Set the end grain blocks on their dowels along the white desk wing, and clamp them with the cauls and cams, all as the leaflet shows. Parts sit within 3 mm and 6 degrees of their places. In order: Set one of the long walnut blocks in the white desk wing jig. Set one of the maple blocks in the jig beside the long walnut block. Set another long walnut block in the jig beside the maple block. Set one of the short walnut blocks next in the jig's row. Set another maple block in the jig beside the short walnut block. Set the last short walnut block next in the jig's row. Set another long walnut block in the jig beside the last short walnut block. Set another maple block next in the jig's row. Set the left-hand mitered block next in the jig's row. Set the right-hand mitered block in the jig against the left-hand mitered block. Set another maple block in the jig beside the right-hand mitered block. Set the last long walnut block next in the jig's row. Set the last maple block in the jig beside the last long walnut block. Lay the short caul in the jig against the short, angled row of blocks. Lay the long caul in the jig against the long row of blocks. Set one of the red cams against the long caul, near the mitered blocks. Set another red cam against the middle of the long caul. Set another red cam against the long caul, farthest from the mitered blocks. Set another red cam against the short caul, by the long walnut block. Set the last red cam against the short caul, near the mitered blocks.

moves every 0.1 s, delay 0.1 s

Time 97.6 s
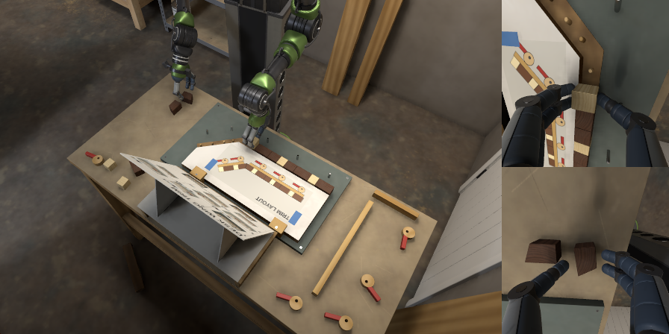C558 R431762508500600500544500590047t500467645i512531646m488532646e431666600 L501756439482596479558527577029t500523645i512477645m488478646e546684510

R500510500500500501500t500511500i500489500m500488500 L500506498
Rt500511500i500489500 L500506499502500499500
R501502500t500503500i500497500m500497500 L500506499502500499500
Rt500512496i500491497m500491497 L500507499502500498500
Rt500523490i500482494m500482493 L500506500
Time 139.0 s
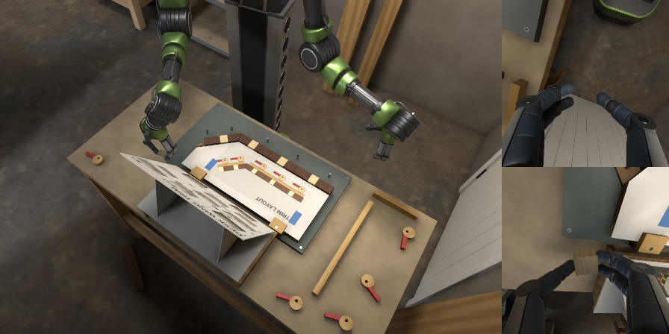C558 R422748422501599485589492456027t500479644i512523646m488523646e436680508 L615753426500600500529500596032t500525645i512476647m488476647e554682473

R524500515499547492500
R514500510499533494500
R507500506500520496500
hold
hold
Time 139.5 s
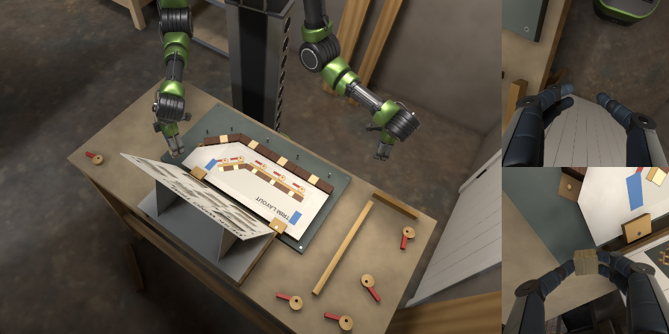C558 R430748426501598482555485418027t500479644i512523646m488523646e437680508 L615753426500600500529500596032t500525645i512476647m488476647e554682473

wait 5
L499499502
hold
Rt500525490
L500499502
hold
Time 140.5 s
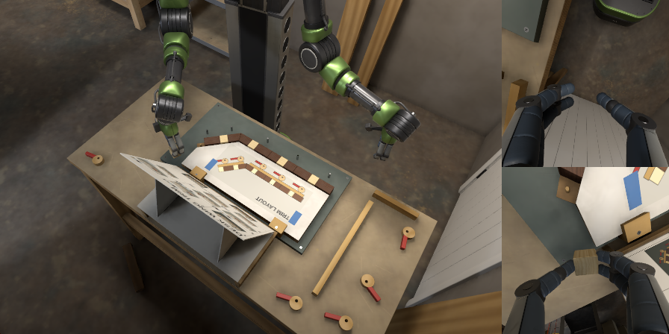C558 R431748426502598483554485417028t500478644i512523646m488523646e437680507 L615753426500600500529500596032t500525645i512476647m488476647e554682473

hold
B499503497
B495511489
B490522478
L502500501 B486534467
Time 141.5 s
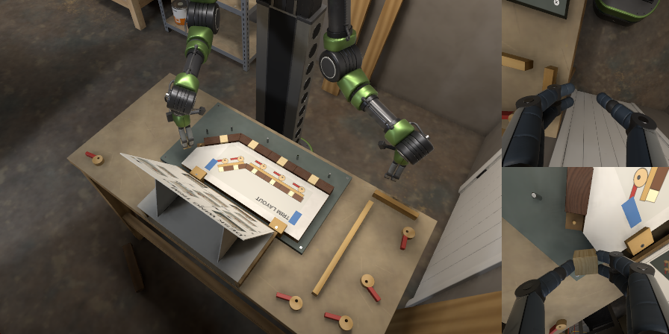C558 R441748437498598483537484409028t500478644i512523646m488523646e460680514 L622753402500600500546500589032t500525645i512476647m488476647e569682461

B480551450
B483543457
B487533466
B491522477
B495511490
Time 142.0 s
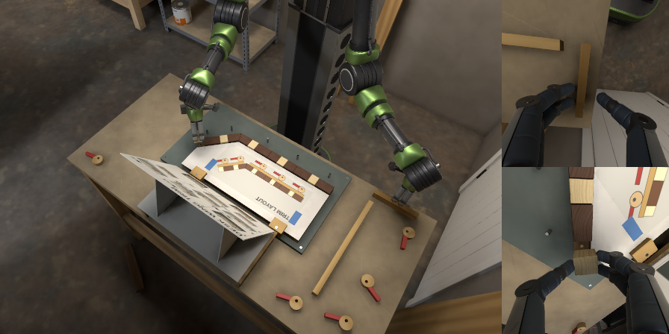C558 R450748443495598483523485404028t500478644i512523646m488523646e482680517 L624753380500600501559500580032t500525645i512476647m488476647e581682446

hold
hold
hold
hold
hold
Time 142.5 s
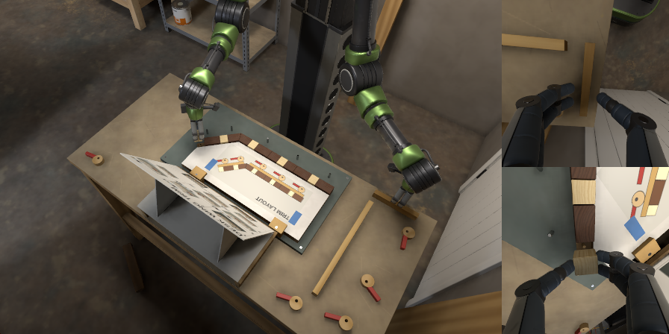C558 R450749444496598483522484404028t500478644i512523646m488523646e485680517 L623752380500600500560500580032t500525645i512476647m488476647e582682445

hold
hold
hold
hold
hold
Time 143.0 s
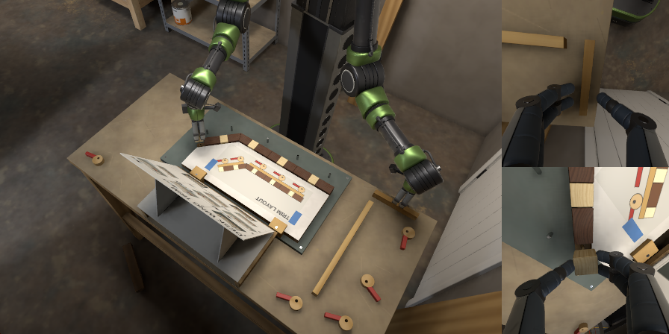C558 R451748443495598483522485404028t500478644i512523646m488523646e485680517 L624753379500600501560500580032t500525645i512476647m488476647e583682445

hold
hold
hold
hold
hold
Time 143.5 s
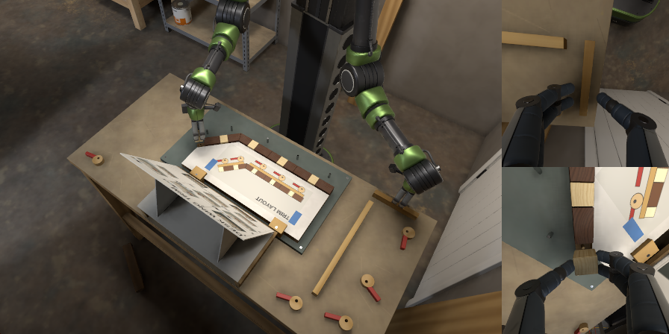C558 R451748444495598483522485404028t500478644i512523646m488523646e485680517 L624753379500600501560500580032t500525645i512476647m488476647e583682445

hold
hold
R499502501501500499500 L499501503
R499504501502501497500 L498505504
R499507501502501496500 L497515505
R499508500503502496500 L496524505
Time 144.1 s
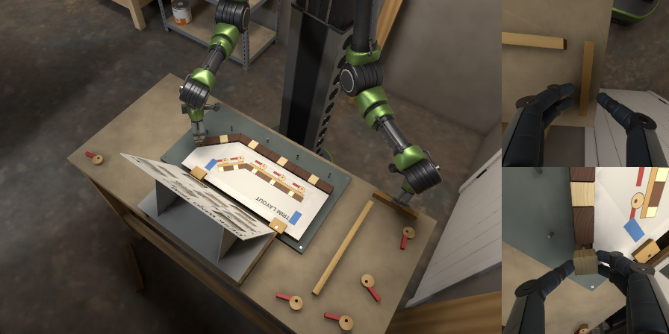C558 R451749444496599484522485403028t500478644i512523646m488523646e484679517 L624753380500600501560500580032t500525645i512476647m488476647e582682445

R499510499505502496500 L497531504499500500500
R499512499507503496500 L498532503
R500513498508503497500 L499526502
R501512498507503498500 L500518501t500496500i500505500m500505500
R502509499505502499500 L500510501t500488500i500512500m500512500
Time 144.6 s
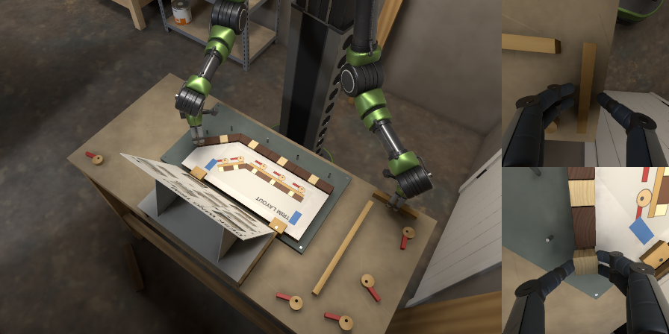C558 R450753443501600491518491402028t500478644i512523646m488523646e482676510 L622764381500600500560500580032t500525645i512476647m488476647e583682444

R502507500503501499500
R502506501 Lt500496499i500504499m500504499
R501505501 Lt500488495i500510496m500510496
R501505501 L500500502t500478489i500518492m500518492
R500506501 Lt500474486i500521490m500521490
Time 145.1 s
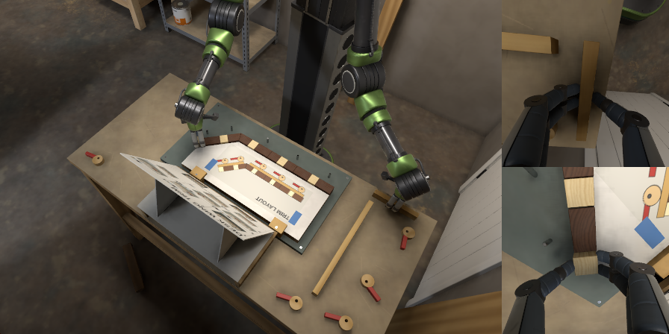C558 R451757442502600496516495401028t500478644i512523646m488523646e480673505 L622767381500600500560500580015t500516645i512485646m488485646e583682443

R500505501 Lt500475486i500522490m500522490
R499504501 Lt500475486i500523489m500523489
hold
hold
hold
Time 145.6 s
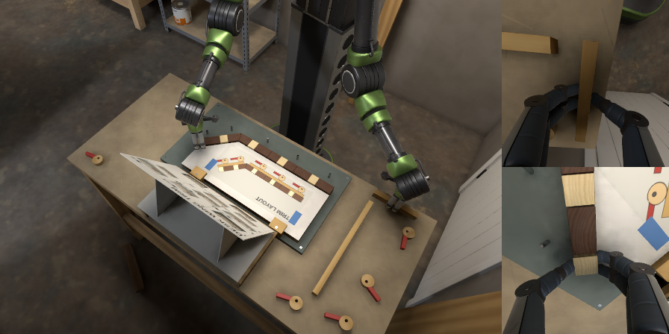C558 R451759442502600496516495401028t500478644i512523646m488523646e480672504 L623767381500600500560500580012t500514643i512485646m488485646e583682443

hold
R500500502t500513496i500487496m500487496 L500495501
Rt500499500i500499500m500499500 L500488501
R500499502t500499500i500501500m500501500 L500474502
R500497502499500500500t500498500i500503500m500503500 L497461503500501500500
R500488502496499501500t500498500i500504500m500504500 L488455507499505500500
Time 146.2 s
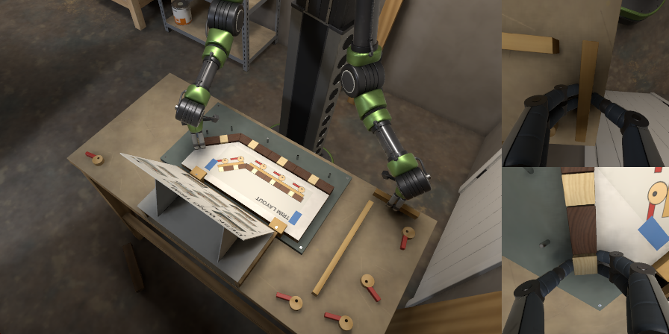C558 R451759442502600496516495401031t500475645i512524646m488523646e480673504 L623764381500600500560500580012t500514643i512485646m488485646e583682444

R500479503493498502500t500494500i500507500m500507500 L474457514499510500500
R497477508492497503500t500493500 L454469524498518500500
R493481516493497502500 L436481533498526499500
R484488534495498502500t500497500 L422491540497531499500
R476494552497498502500t500498501 L415496543497534498500
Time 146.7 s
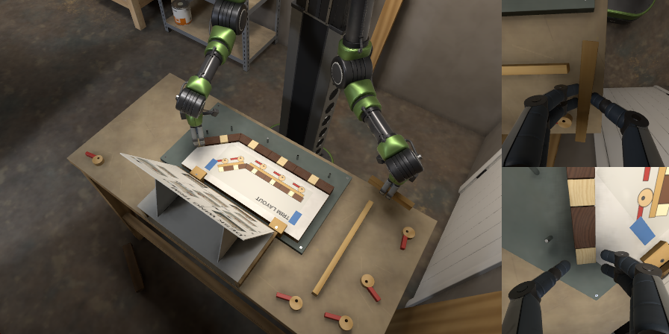C558 R450753444500599489519489402045t500469645i512531646m488531646e482677513 L612750386500600498572501570011t500514643i512485646m488485646e576685458

R469497570500499502500m500501500 L413498544496535498500
R467499583502500501500 L413499545496536498500
R468500592504501500500 L413499545496536499500
R470500597506502499500 L413500545497536498500
R471500598506502499500 L412500545497536498500
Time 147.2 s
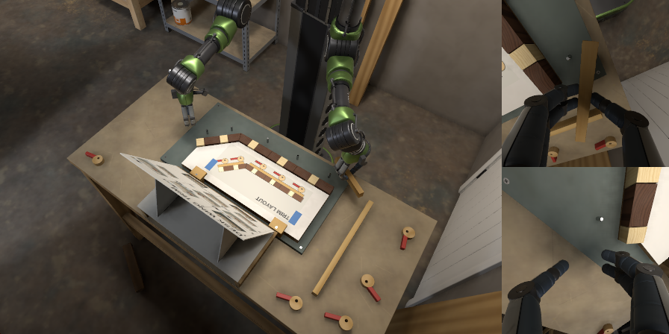C558 R439752468499599488520488403048t500467646i512531646m488532646e486684533 L578749402502600493595500531011t500514643i512485646m488485646e575685485

R471500597506502499500 L412500544497536498500
R470500595506502500500 L412501544497536497500
R469500593 L412500544498536497500t500476488i500524489
R470500590505501501500 L410501543497537497500
R471500585504501501500 L408500543497538498500
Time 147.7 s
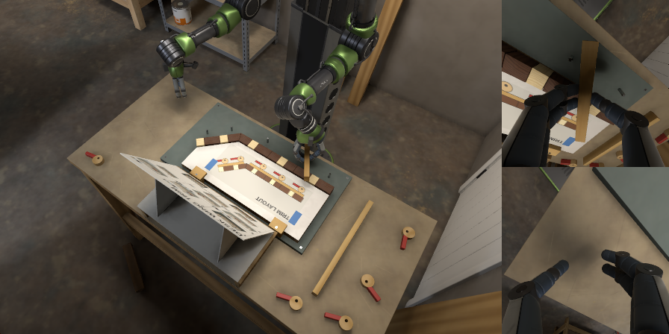C558 R428752505501600494518494402048t500467646i512531646m488532646e494686548 L545749418503599488599495484011t500514643i512485646m488485646e589684486

R474500574504501501500 L406500543497538498500
R479500561504501501500 L406499544498537497500
R485500543 L409499545498536495500
R490500528503500501500 L413500546498535493500
R495500515 L415500546498534492500
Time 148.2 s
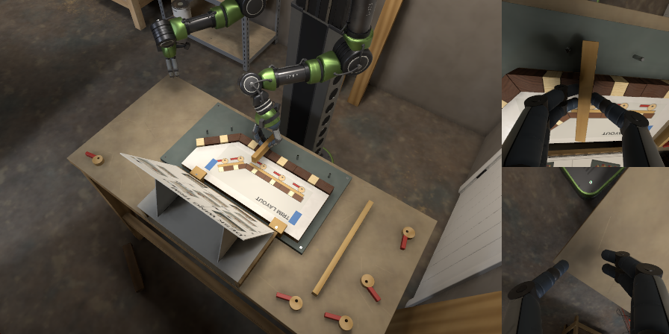C558 R418752532501600498516498401048t500467646i512531646m488532646e499686552 L510749434501598482579488440012t500514644i512485646m488485646e579686472

L417500546498534492500
L421500543498534492500
L427499538498534492500
R501499501 L440499531499533492500
L454499524499529493500
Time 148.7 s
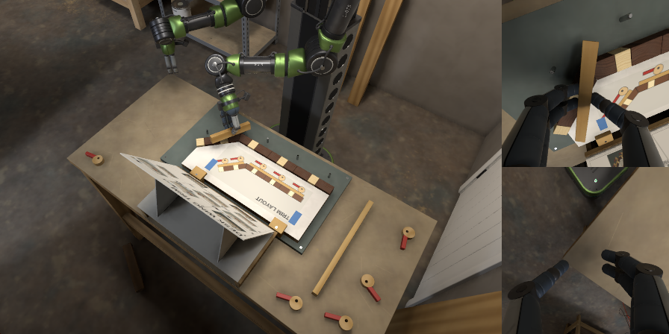C558 R417752536500600500517500401048t500467646i512531646m488532646e499686552 L479750450504597478544478413012t500514644i512485646m488485646e554685472

L471499515499522495500
L484499509499514497500
L493499504500508499500
hold
hold
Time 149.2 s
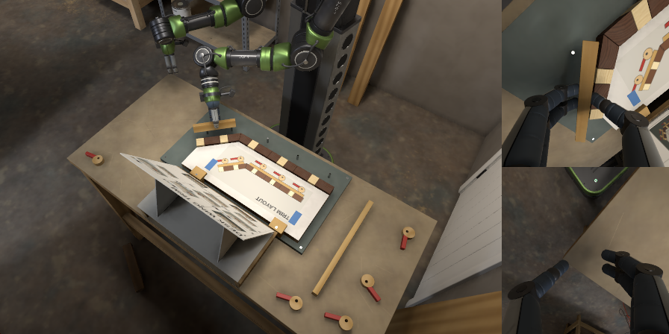C558 R417752536500600500517500401048t500467646i512531646m488532646e499686552 L466749456504597475516475404012t500514644i512485646m488485646e545682475

hold
hold
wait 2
R502499499 L502499499
L503499499
hold
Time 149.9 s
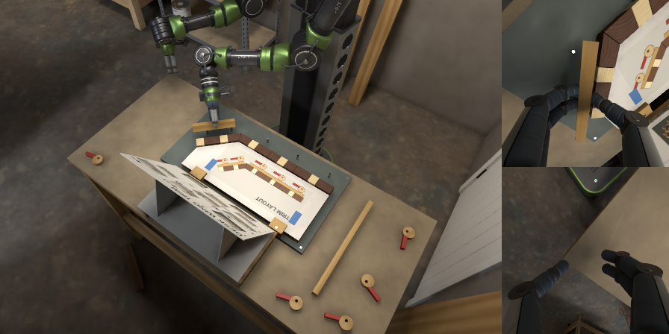C558 R417752536500600500517500401048t500467646i512531646m488532646e499686552 L466749456504597476514475404012t500514644i512485646m488485646e545682475

R502499499 L502500499
hold
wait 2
L503502500500500502500
L504505499t500477489i500524488m500524488
L504511499500500503500
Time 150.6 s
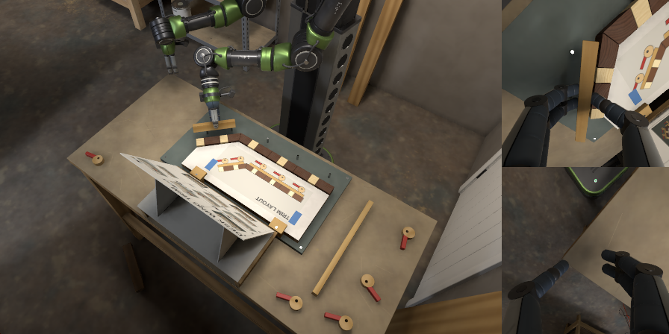C558 R417752536500600500517500401048t500467646i512531646m488532646e499686552 L466750456504597476515475404012t500514644i512485646m488485646e545682475

L503514499
L502517500
L501518500
L501517500
L501516500
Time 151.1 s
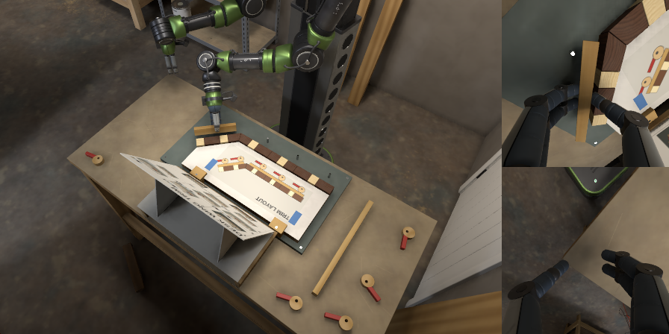C558 R417752536500600500517500401048t500467646i512531646m488532646e499686552 L467755456501597476515476404012t500514644i512486646m488486646e546682474

L501513500
L501511500
L501508500
L501506500
hold
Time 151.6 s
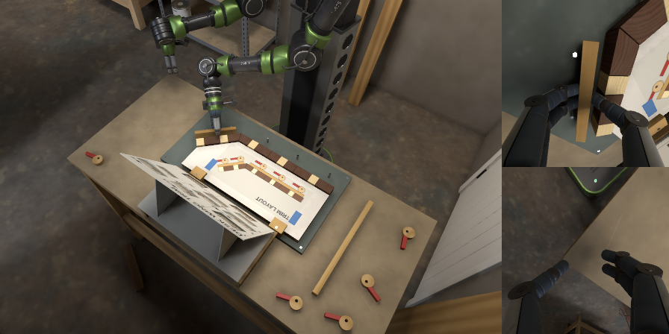C558 R417752536500600500517500401048t500467646i512531646m488532646e499686552 L466761456501597476515476404012t500514644i512486646m488486646e544682475

hold
hold
hold
L501500501t500488495i500513495m500513495
L501500502499500500500t500499500i500501500m500501500
L501499503498500499500t500501500i500499500m500499500
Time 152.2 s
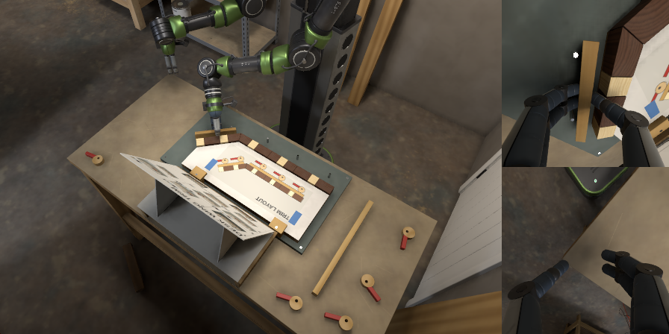C558 R417752536500600500517500401048t500467646i512531646m488532646e499686552 L466762456501597476515476404012t500515644i512486646m488485646e543682475

L501498504496500499500t500502500i500497500m500497500
L501496505489500497500t500503500i500496500m500496500
L501495506481500496500t500506500i500494500m500494500
L500493507474500495500t500506501
L499493506472500494500t500505501i500496500
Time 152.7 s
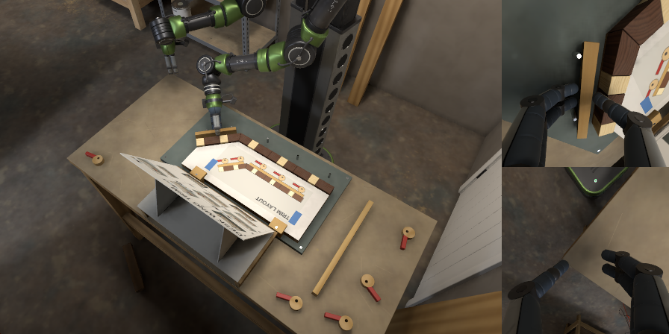C558 R417752536500600500517500401048t500467646i512531646m488532646e499686552 L466761457504593464514464408023t500520645i512480646m488480647e540680477

L500493503477500495500
L501495499485500497500m500499500
L503497492492500499500
L504498486
L505499483
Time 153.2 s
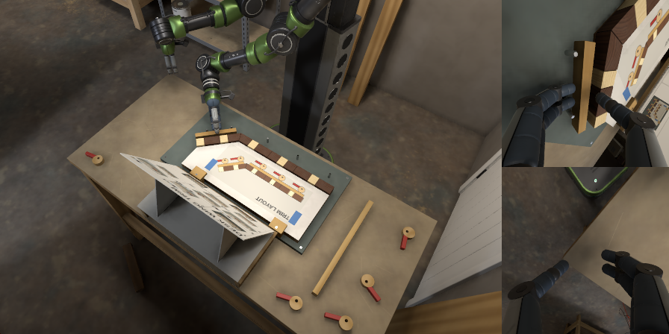C558 R417752536500600500517500401048t500467646i512531646m488532646e499686552 L466759457508581442512442420029t500524645i512477646m488477647e528674484

L504499483
L503499488
L502499493
hold
L501499500
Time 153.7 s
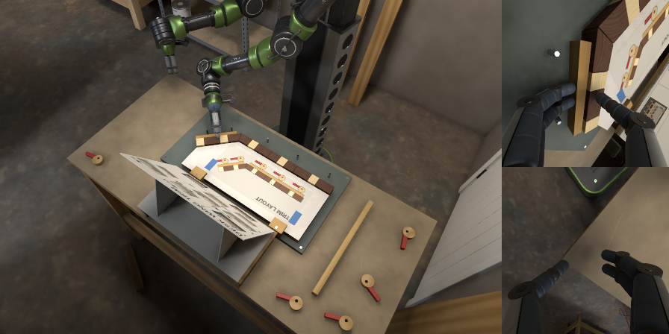C558 R417752536500600500517500401048t500467646i512531646m488532646e499686552 L467759452509581442512441420030t500524645i512477647m488477647e530675481

L501495501
L501489501
L502478500
L504470498
L510471491501498501500
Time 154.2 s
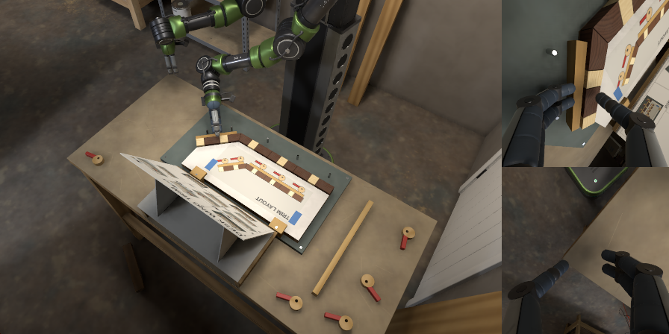C558 R417752536500600500517500401048t500467646i512531646m488532646e499686552 L467755452508581442512441420030t500524645i512477647m488477647e532677481

L520479481502497502500
L536488464505494504500
L550494449506492506500
L561497437508490508500
L567498432508489508500
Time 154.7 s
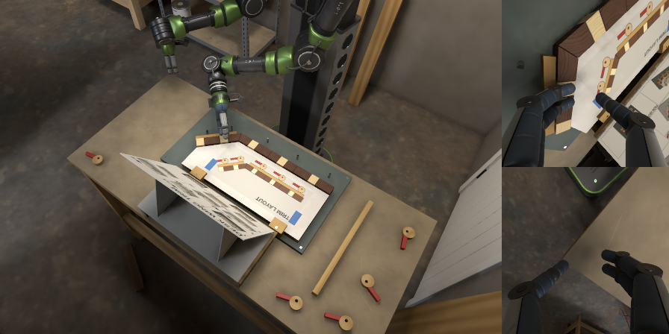C558 R417752536500600500517500401048t500467646i512531646m488532646e499686552 L477749441508584447519446418030t500524645i512477647m488477647e548683475

L569498430509489508500
L569498430508489508500
L569499430508488507500
L569499430508488507500
L569499430509488507500
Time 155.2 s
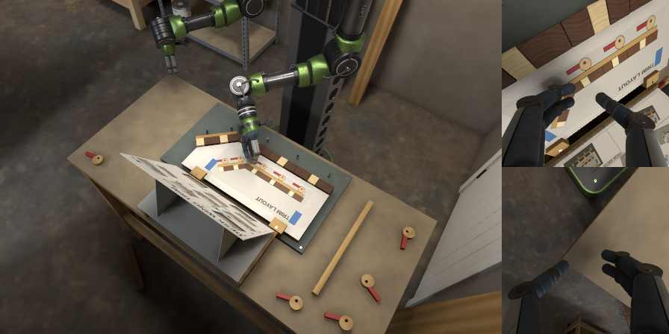C558 R417752536500600500517500401048t500467646i512531646m488532646e499686552 L503748414506591459537460416030t500524645i512477647m488477647e573686471

L570499430509488506500
L570499429509487506500
L570500429508487505500
L569501428508487505500
L569502428508487505500
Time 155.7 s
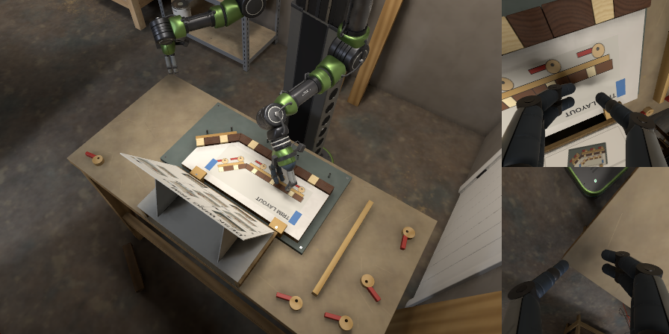C558 R417752536500600500517500401048t500467646i512531646m488532646e499686552 L528749387504596473553475419030t500524645i512477647m488477647e579686476

L569503428509487504500
L570505428509487504500
L569506428509487503500
L568506430509487503500
L562506435509487503500
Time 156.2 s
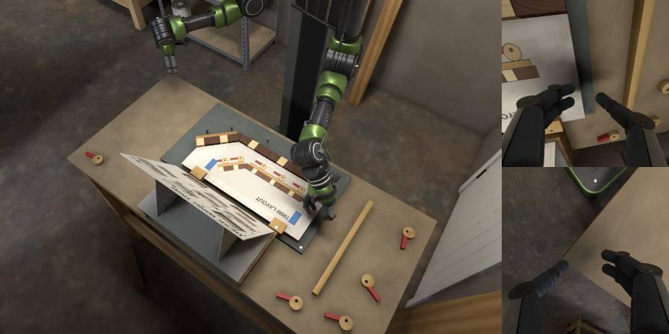C558 R417752536500600500517500401048t500467646i512531646m488532646e499686552 L554751360502599486567489427030t500524645i512477647m488477647e570686464

L554505444510487502500
L541504458508489501500
L529502471507491501500
L517501483504493501500
L510500491503495500500
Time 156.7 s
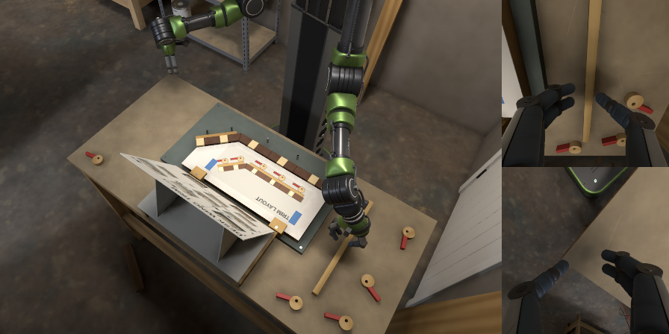C558 R417752536500600500517500401048t500467646i512531646m488532646e499686552 L571753342500600498578499437030t500524645i512477647m488477647e568681440

L505499496
L503499498
hold
hold
hold
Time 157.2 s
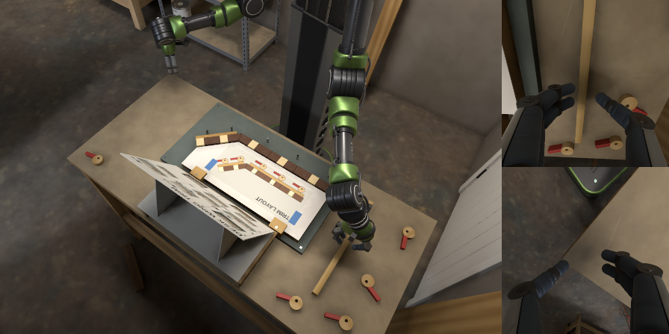C558 R417752536500600500517500401048t500467646i512531646m488532646e499686552 L573753340500600500580500440030t500524645i512477647m488477647e569679435

hold
hold
hold
L499498502
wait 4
L499502503
L498506503
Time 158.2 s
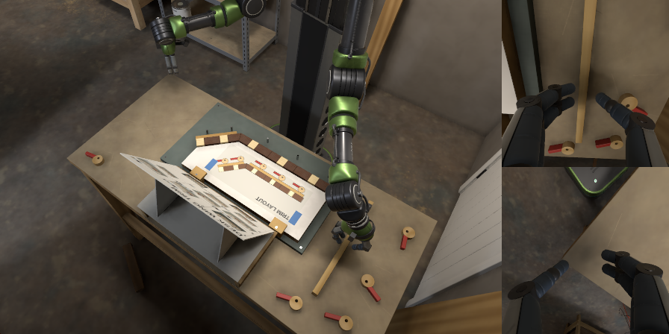C558 R417752536500600500517500401048t500467646i512531646m488532646e499686552 L573753340500600500580500440030t500524645i512477647m488477647e568679435

L498515504
L498524504500500501500
L499530503
L499532503
L500526501
